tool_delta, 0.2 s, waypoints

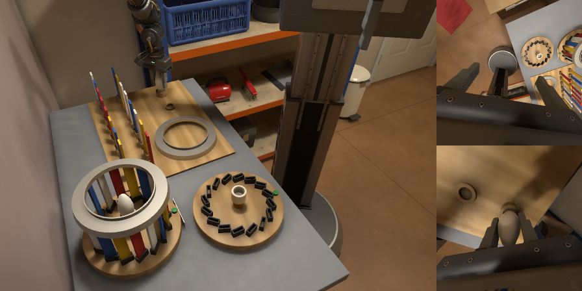R -236 694 1116, 0 100 0, -90 0 43, 36. L 288 213 460, 0 100 0, -99 0 14, 110. Base. Camera 759, 0 68 73, 100 0 0

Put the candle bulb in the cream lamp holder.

R500499485500500500496 L501499501 B500500500
